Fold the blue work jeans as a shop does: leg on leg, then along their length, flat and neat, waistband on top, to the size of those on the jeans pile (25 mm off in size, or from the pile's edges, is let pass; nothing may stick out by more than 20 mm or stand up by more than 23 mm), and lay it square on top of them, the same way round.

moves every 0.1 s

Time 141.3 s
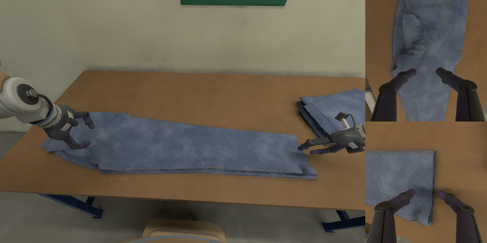C550 R619623316467592523594535496043t500470647i500529647e643539248 L425603318502594535505465594039t500528646i500473647e378522272 E503549

R497504499
R498504499
R499504499
R499504499
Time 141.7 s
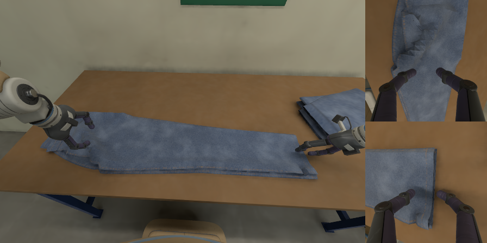C550 R618625316467592523594535496043t500470647i500529647e643540249 L425603318502594535505465594039t500528646i500473647e378522272 E503549

R499504499
R499504499
R499503499
R499498499
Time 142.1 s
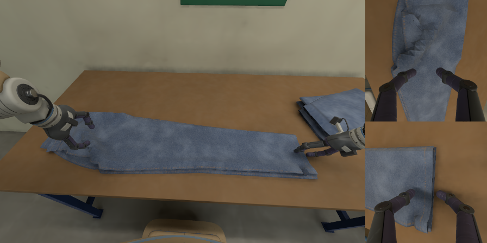C550 R618627316467592523594534496042t500470647i500528646e643540249 L425603318502594535505465594039t500528646i500473647e378522272 E503549

Ri500501500
hold
hold
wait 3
R498499499
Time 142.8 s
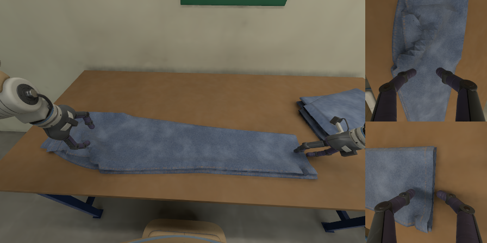C550 R618627316467592523594535496043t500470647i500529647e643540249 L425603318502594535505465594039t500528646i500473647e378522272 E503549

R496499499
R495499499
R495500499
R495500499
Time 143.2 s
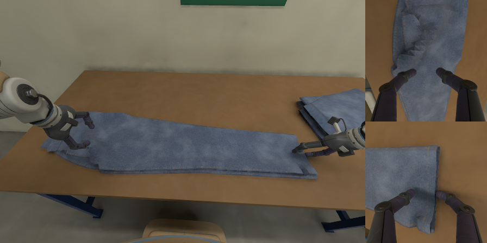C550 R616627316467592523594534496042t500470647i500528646e643541249 L425603318502594535505465594039t500528646i500473647e378522272 E503549

R494499499
R494499499
R494500499
R494500499i500501501
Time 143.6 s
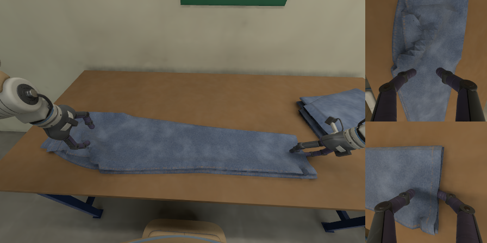C550 R614627316467592523594534496042t500470647i500528646e643541250 L425603318502594535505465594039t500528646i500473647e378522272 E503549

R494499499
R495499499
R494500500
R494500500
